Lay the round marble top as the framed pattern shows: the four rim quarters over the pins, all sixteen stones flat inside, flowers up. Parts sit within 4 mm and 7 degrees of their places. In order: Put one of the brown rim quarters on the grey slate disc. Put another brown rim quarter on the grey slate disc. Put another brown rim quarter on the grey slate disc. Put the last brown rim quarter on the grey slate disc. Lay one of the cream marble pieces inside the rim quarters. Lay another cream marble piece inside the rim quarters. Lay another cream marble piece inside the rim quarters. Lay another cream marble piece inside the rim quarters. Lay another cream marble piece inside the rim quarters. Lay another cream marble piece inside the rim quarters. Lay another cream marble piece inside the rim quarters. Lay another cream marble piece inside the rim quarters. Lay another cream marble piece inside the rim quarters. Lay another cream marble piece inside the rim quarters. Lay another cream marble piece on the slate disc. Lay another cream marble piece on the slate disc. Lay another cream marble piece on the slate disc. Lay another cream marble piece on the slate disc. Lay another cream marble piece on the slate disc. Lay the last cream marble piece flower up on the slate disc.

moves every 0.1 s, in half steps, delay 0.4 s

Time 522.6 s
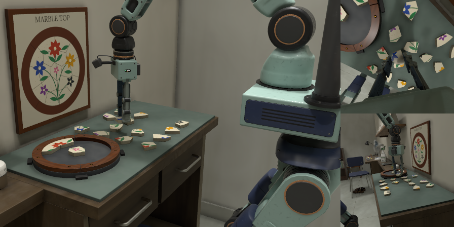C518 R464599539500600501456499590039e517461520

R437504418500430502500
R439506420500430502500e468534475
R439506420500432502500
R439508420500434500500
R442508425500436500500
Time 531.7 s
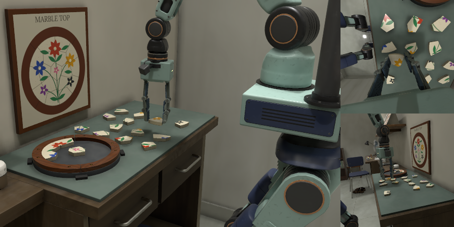C518 R491600542500600500404500526048e532453529

R446500473500570500500
R446500473500570500500
R446500473500570502500
R447502471500570502500
R446504473500570502500
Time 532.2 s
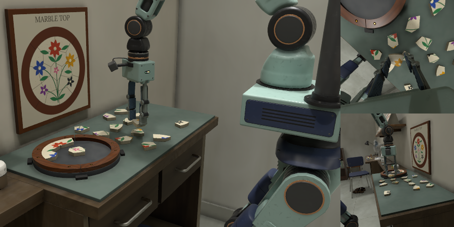C518 R476599534500600500441500581048e522455518

R446504473500570500500
R446504473500570500500
R447506471500572502500
R448506473500570502500
R448506473500570502500
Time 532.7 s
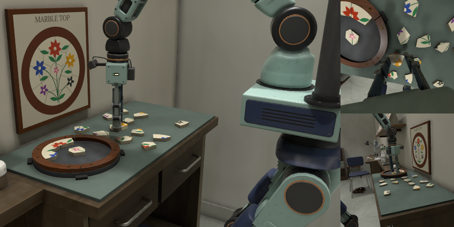C518 R462600527500600500504500600048e513461507

R450508474500566500500
R454508474500560500500
R463508480500550502500
R470506486500538502500
R481504492500524502500
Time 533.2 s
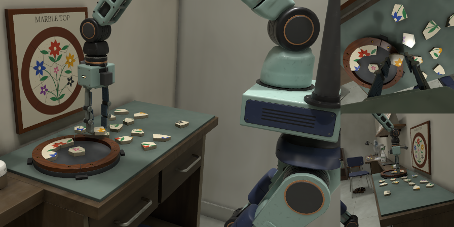C518 R447601519500600500565500576048e505469496

R489502494500514500500
hold
R500500500500502500500
hold
R500500500
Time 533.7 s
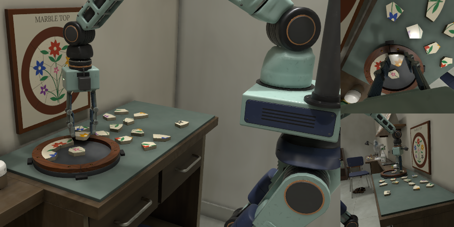C518 R438603514500600500590500543048e500476489

hold
R500504500
R502508500
R502510500e497508495
R502510500e495508495
R498510502500498500500
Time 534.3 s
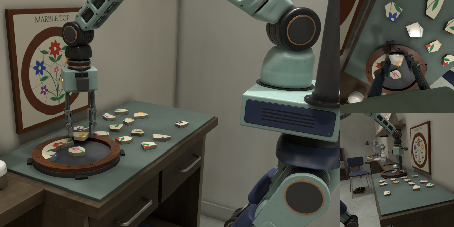C518 R437604514500600500592500540048e500477488

R495508503
R497506504
R498502502500500500510
R500500500500500500509
hold
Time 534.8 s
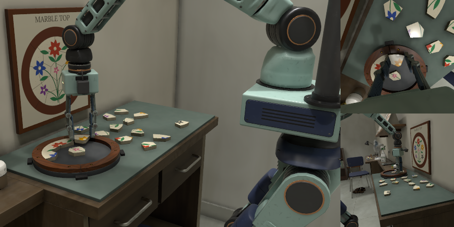C518 R438606514500600500591500541048e499478488

hold
hold
hold
hold
hold
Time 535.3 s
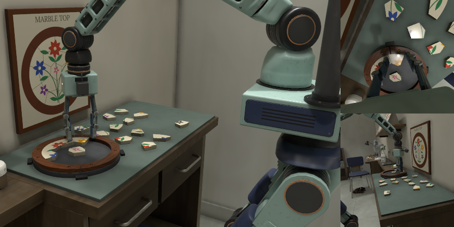C518 R437607515500600500591500541058e499479488

hold
R500492500
R501484504
R510482520500496500500
R522484541500492500508
R535484568500488500500
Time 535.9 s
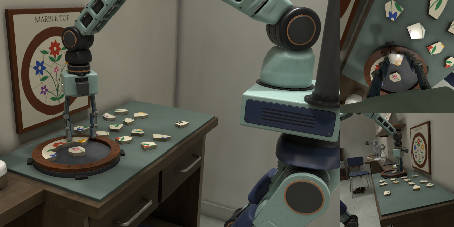C518 R437607515500600500591500541057e499479488

R545484589500486500500
R554486605500484500500
R558488614500480500500
R562494617500480498500
R563498621500480498500
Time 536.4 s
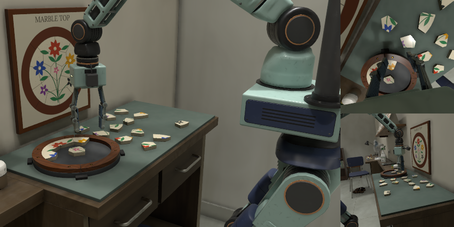C518 R443602526500600500588500547065e501474493

R562504619500480500500
R560508616500482500500
R559514610500482498500
R553516601502482500500e516520562
R544516584502486500500
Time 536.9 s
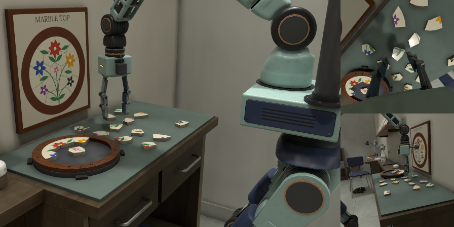C518 R459600557500600500578500563065e507470513

R534514564502490500500
R522512541500494500500
R512506523500496500500
R504504509
hold
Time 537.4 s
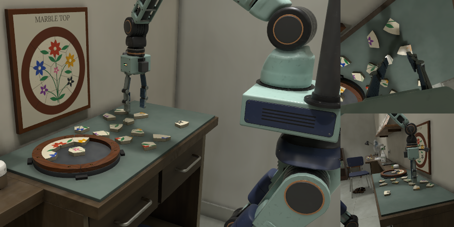C518 R472604584500600500567500574065e512473532

hold
hold
R500512500
R500524500
R500528500
R500522502
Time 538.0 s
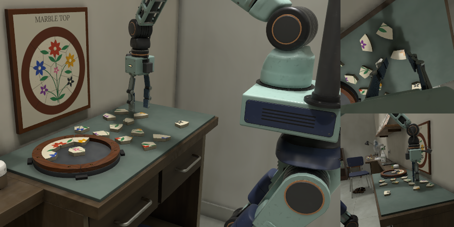C518 R475605588500600500566500576065e514476537

R500514500
R500508500
hold
hold
R500500500500500500485
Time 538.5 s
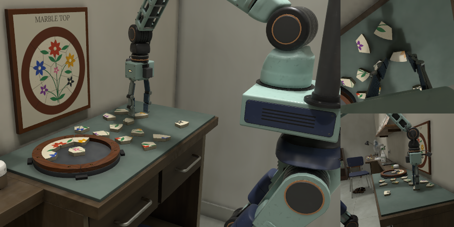C518 R475611588500600500566500576065e513479538

hold
hold
hold
R500500500
hold
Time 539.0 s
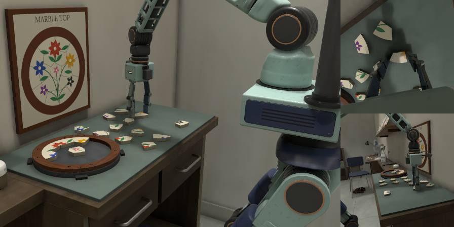C518 R475612588500600500566500575065e512479538

R500498500500500500494
R500488500
R500476500
R500466500
R500464500
R502472500
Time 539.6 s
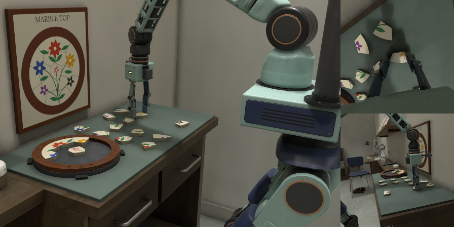C518 R475611588500600500566500576055e512479538

R500482500
hold
hold
R500500500
hold
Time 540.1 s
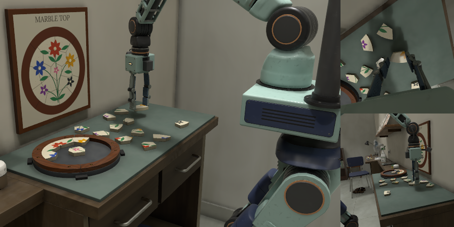C518 R475603588500600500566500575055e514474536

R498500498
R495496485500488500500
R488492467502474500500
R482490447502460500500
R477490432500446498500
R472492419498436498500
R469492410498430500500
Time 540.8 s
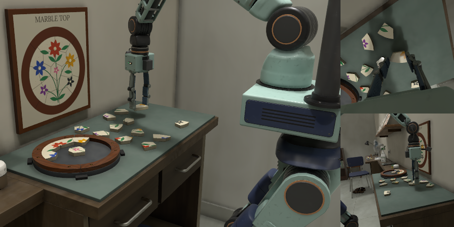C518 R474603587500600500563500578055e515473536

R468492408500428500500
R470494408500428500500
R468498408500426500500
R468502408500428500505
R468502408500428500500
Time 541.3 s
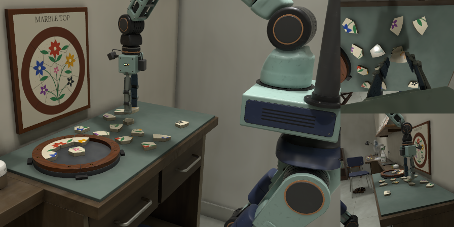C518 R468600568500600500516500599056e515467528

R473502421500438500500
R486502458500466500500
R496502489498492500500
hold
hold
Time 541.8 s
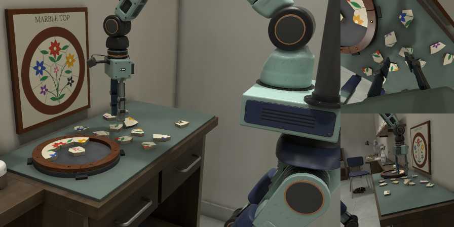C518 R460600543500600501449499586051e514464520

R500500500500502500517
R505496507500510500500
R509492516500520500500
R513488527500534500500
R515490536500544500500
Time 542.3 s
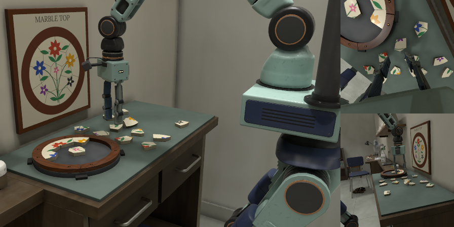C518 R458600537500600500437500578051e514464519

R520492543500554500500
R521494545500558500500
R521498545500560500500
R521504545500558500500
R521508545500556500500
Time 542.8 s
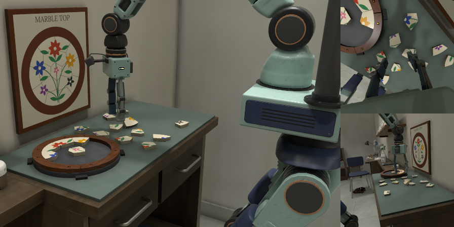C518 R460598543500600500457500590068e515463520

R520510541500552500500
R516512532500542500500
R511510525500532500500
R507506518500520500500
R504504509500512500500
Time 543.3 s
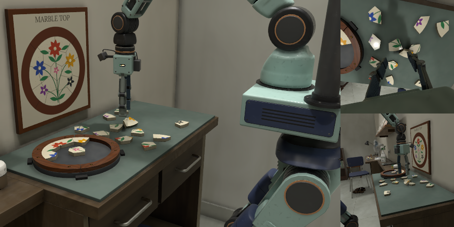C518 R466598555500600500511500599068e516463521

R502504502
R500502500
hold
hold
R509500498500510500500
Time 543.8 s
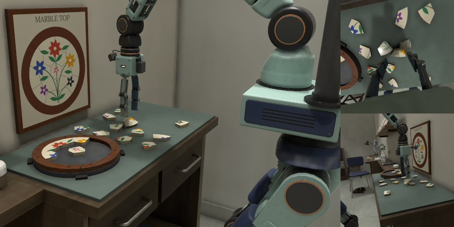C518 R469601561500600500538500592068e515465523

R515500495500520500500
R513500497500520500500
R509500498500514500500
R504500499
hold
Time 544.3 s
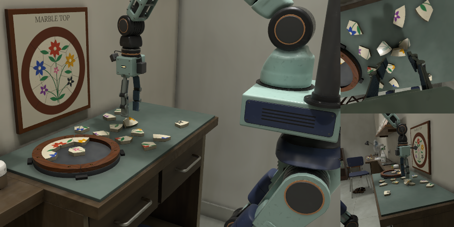C518 R470601560500600500545500589068e515465523

hold
R500526500
R500548502
R500552502
R500540502
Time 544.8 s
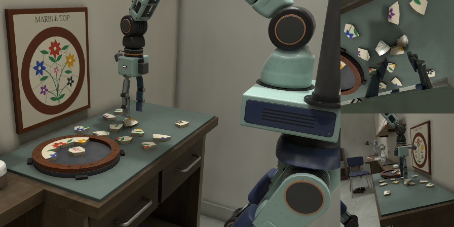C518 R472601560500600500550500587068e515464522

R500524500
R500514500
hold
hold
R500500498500498500485
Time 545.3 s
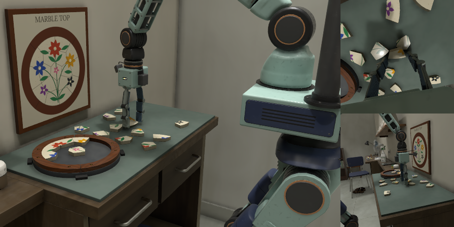C518 R472612561500600500550500587068e511471525

hold
R500500500
hold
hold
R500500500500500500494
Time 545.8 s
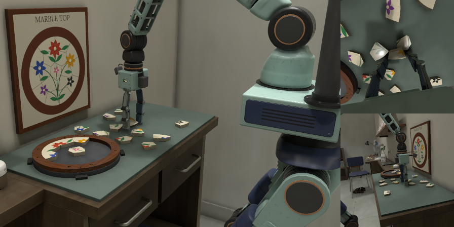C518 R472612560500600500549500587063e511471526

R500498500
R500486500
R500474500
R500464500
R500462500
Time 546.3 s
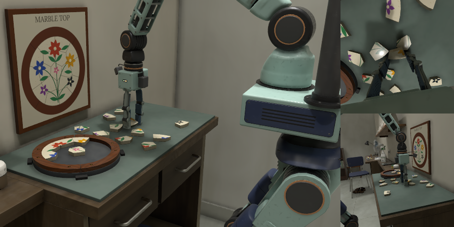C518 R472612560500600500549500587057e511471526

R500470500
R502482500
hold
R500498500
hold
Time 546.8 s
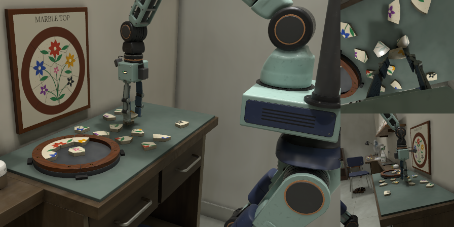C518 R472604560500600500549500587057e514467524

hold
R519494506
R541490510
R554494513
R554502513
R543508511
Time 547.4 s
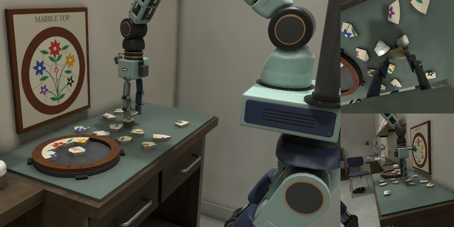C518 R472603560500600500549500587057e514465523

R525508505
R510504502
hold
hold
hold
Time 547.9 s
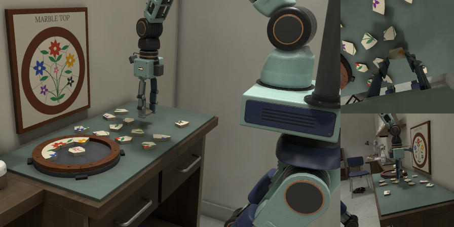C518 R485603564500600500549500587057e520461526

R500514500
R500526500
R500528500
R500520500
R500512500
hold
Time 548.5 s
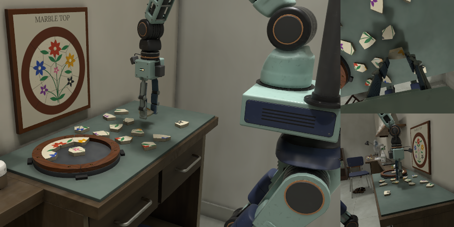C518 R485604564500600500549500587057e520462527

hold
hold
R500502500
R500506500
R500510500
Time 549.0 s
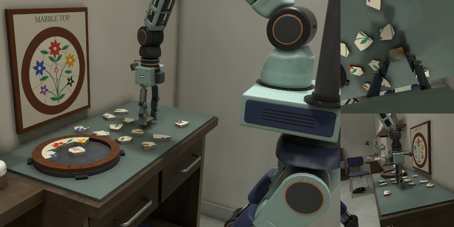C518 R485609564500600500549500587057e518465529

R500512500
R500512500
R500512500
R500510500
R500510500
R500500500
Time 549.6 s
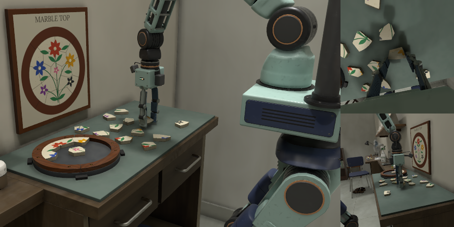C518 R485612564500600500549500587057e517466530

hold
hold
hold
R500500500
hold
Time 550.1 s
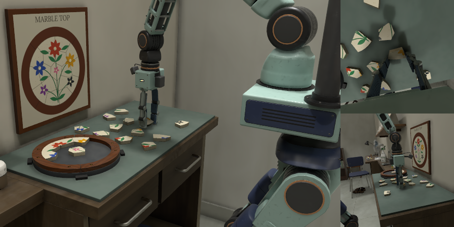C518 R485612564500600500549500587057e517467530

R500500500500500500515
hold
R500496500
R500484500
R500474500
R500472500
R500478500
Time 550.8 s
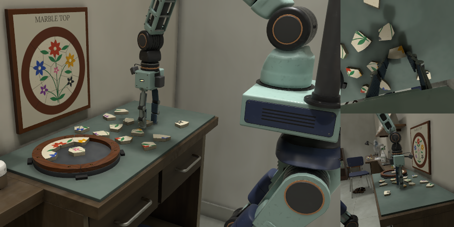C518 R485612564500600500549500587070e517467530

hold
hold
hold
R500500500
R500496500
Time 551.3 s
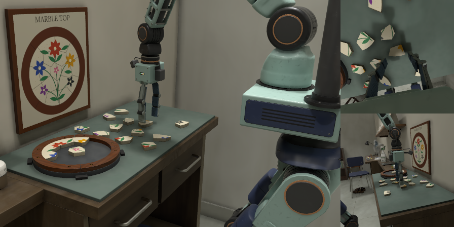C518 R485606564500600500549500587072e519463528

R500492500
R498490502502498500500
R493492503502492500500
R487496505500486500496
R484500509500482500500
R486504507500482500500
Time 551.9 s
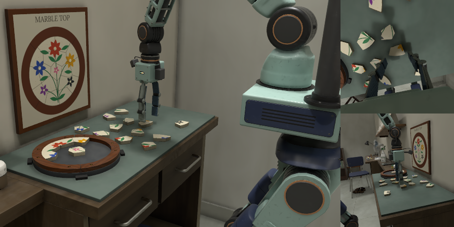C518 R485606564500600500549500587072e520463528

R491504502500488500500
R494502501
R498500502500498500500
hold
R500500500
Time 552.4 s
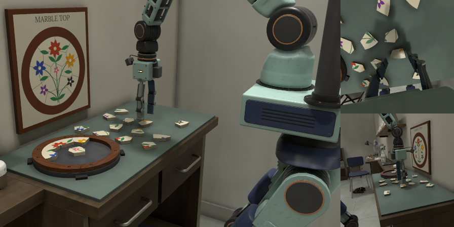C518 R482605565500600500538500593068e519463529

hold
R500506500
R500520500
R498528500
R498526500
R500520500
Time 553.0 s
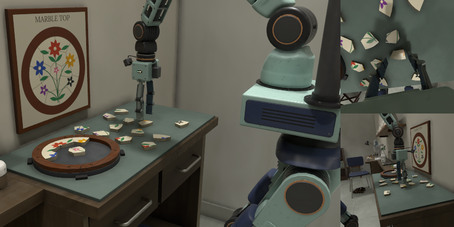C518 R481605565500600500536500593068e519464529

hold
R502504500
R502502500
R500502500500500500482
hold
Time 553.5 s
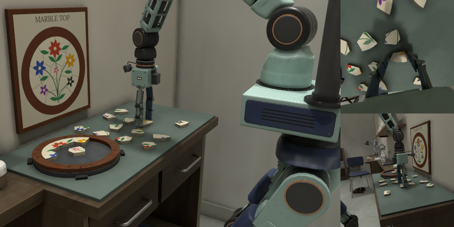C518 R481611565500600500536500593068e517468531

hold
hold
hold
hold
R500494500500500500494
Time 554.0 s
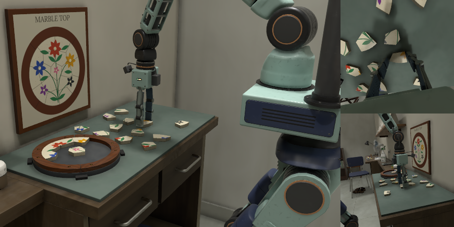C518 R481611565500600500536500593055e517468531

R500484500
R502472500
R502464500
R500466500
R498478500
R498488500
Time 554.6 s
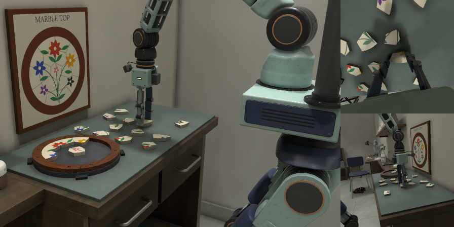C518 R481610565500600500536500593055e517467531

hold
hold
hold
R493496486500488500500
R483492472500474500500
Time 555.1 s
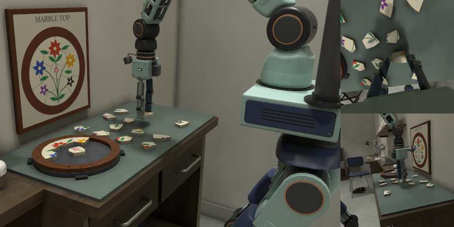C518 R481603565500600500536500593055e520463528

R474490458500460500500
R466490446500448500500
R461490433500438500500
R458490426500434500500
R456494426500432500500
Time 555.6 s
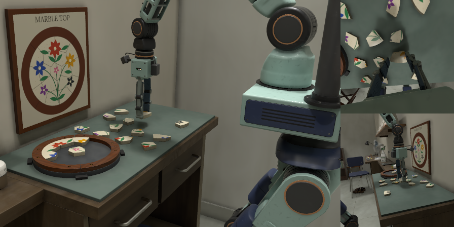C518 R480602563500600500527500596055e520462527

R454496427500432500500
R454500425500432500500
R454502425500430500500
R454506425500430500500
R456508426500432502500
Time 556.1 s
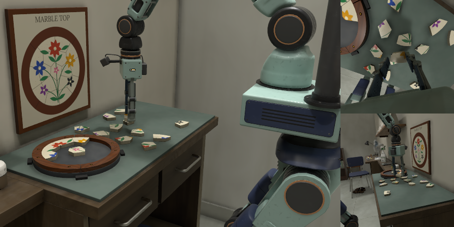C518 R469600545500600500470500595055e519460522

R458510428500436502500
R460510437500440502500
R468512448500450500500
R476510458500462500500
R483506472500476500500
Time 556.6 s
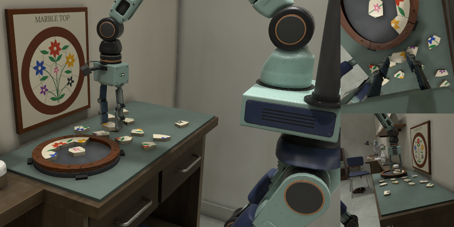C518 R457601524500600500418500557055e514463517

R491504486500486500500
hold
R500500498
hold
hold
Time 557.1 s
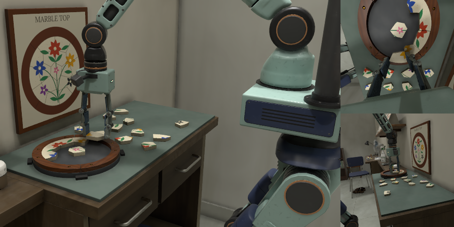C518 R449603511500600500402500519055e509468515

hold
R500502500
R500506498
R500508498
R500510500500498500500
R499510504
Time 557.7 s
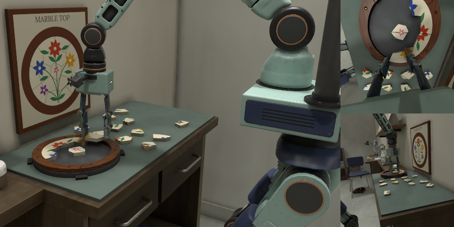C518 R449604511500600500401500516055e509468514

R499508506
R499504504
R500502500500500500510
R500500500500500500509
hold
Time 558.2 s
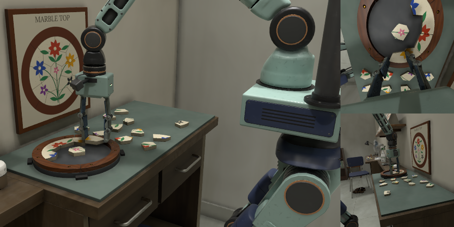C518 R449606511500600500401500515055e508470515

R500500500
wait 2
R500492500
R504486503
R516484513500512500500
R531486527500526500500
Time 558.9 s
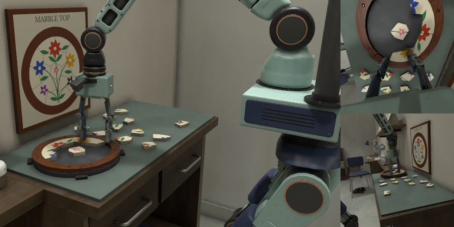C518 R449607511500600500401500515064e507470515

R550486543500540500500e528468502
R568486557500554500500e536462505
R582486570498566500500e542460513
R589488575498570500500e543464517
R590492578500572500500
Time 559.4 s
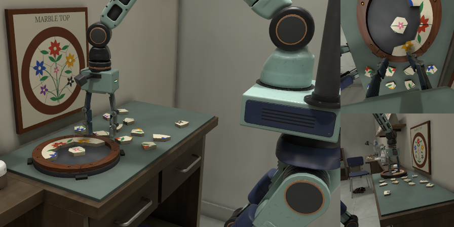C518 R453603515500600500404500528064e510467516

R592496578500572498500
R592500578500574498500
R591504576500574500500
R591506576500572500500
R590510578498572498500
